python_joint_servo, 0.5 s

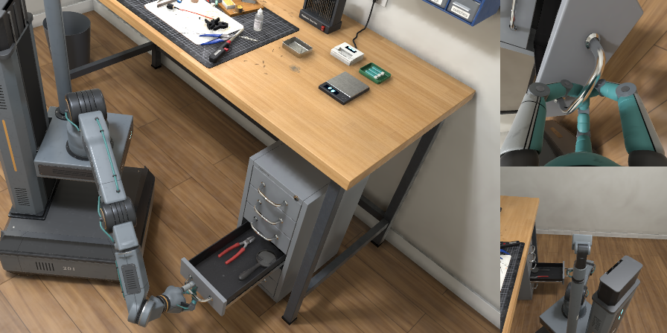R joints 64 106 32 29 98 10, 487 -382 252, 63 63 -45, -32 -32 -89, 0, tips 0 -7 134, 6 2 133, -5 3 133. Torso joints 156. Camera 480 -1410 1912, 8 71 -70, 99 2 13
arm.servo_j([1.110, 1.857, 0.553, 0.509, 1.704, 0.178])
arm.gripper.move(0.000)
arm.move_thumb(0.000, -0.007, 0.134)
arm.move_index(0.006, 0.002, 0.133)
arm.move_middle(-0.005, 0.003, 0.133)
torso.move(0.156)

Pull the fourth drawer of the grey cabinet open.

arm.servo_j([1.125, 1.877, 0.502, 0.481, 1.737, 0.185])
arm.gripper.move(0.009)
arm.move_thumb(0.000, 0.008, 0.122)
arm.move_index(-0.013, -0.007, 0.116)
arm.move_middle(0.013, -0.007, 0.117)
